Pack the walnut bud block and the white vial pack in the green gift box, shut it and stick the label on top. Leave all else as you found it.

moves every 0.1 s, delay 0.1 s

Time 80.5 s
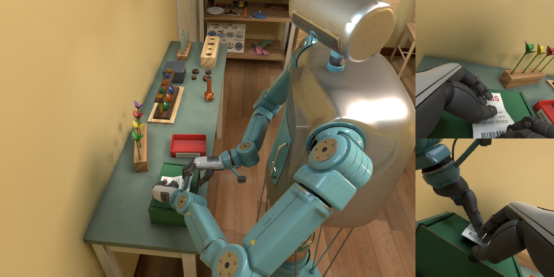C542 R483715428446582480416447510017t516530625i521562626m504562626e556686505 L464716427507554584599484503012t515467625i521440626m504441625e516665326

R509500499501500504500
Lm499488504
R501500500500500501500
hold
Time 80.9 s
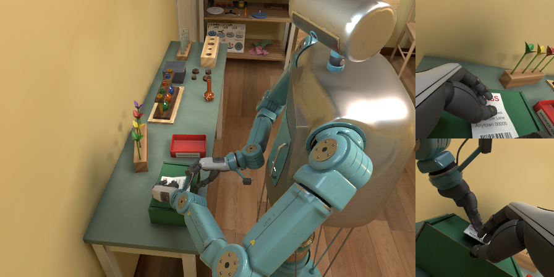C542 R487715428442579481418443509015t515532625i521562626m504562626e559687504 L464716427507554584599484503012t515467625i521440626m504441625e516665326

hold
Lm498488504
hold
R498501501 Lm498488504
R498501502
R498501502 Lm498487504
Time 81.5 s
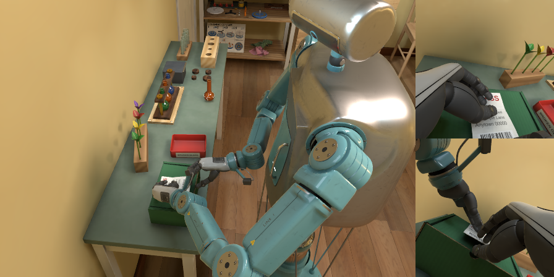C542 R487715428442579481419442510015t515532625i521562626m504562626e559687505 L464716427507554584599484503012t515467625i521440626m504440625e516665326

hold
hold
R503504503498498505500 L499500501
R508507505496495510500 L497494503
R512510507495493513500 L490494508
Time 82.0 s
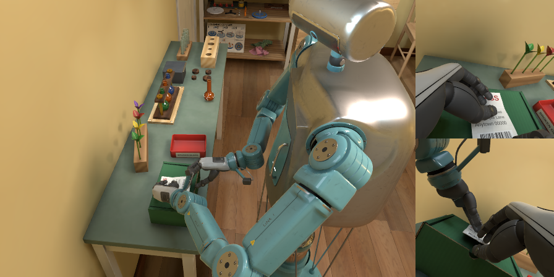C542 R487715429440577479420440509015t515532625i521562626m504562626e560687506 L464716427507554584599483503013t515467625i521440626m504438626e516665326

R514510508495492516500e509495515 L487499513m500496501
R515511508494492517500 L490505510m501505499
R514512507494491516500 L496510504m501507498
R512519506495492514500 L500509500m501507498
